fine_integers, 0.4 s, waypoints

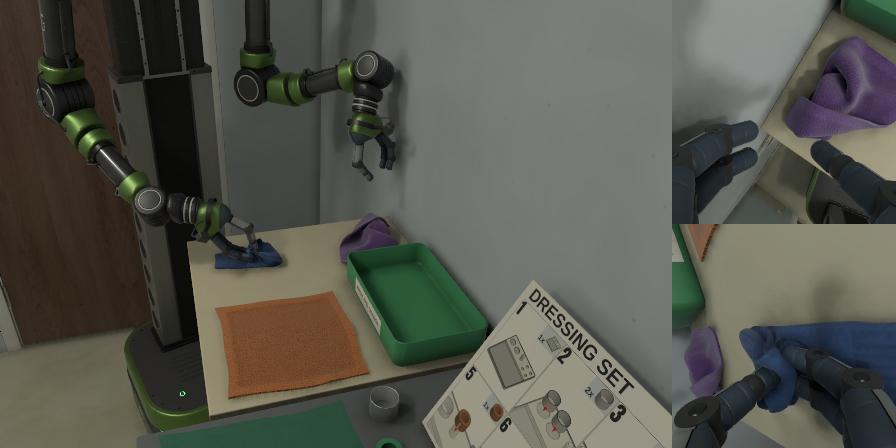R 375 21 853, 40 60 -69, -39 -58 -72, 0, tips 0 -9 146, 12 8 148, -12 8 147. L 397 358 991, 16 27 -95, 19 -95 -23, 40, tips 0 29 145, 12 -28 146, -12 -28 146. Base. Camera 1399 -403 1564, -73 47 -50, 53 85 2
37543,2079,85328,-22537,6857,-2892,0,0,-914,14568,1152,753,14779,-1151,838,14708,39729,35841,99093,-28641,-2525,-2649,4006,0,2937,14498,1152,-2795,14650,-1151,-2761,14634,0,0,0

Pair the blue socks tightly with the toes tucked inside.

37523,2119,85552,-22546,6843,-2896,0,0,-1171,14369,1151,1096,14521,-1152,1234,14554,39719,35837,99091,-28641,-2525,-2649,4066,0,2975,14537,1151,-2742,14645,-1151,-2822,14632,3,-2,3
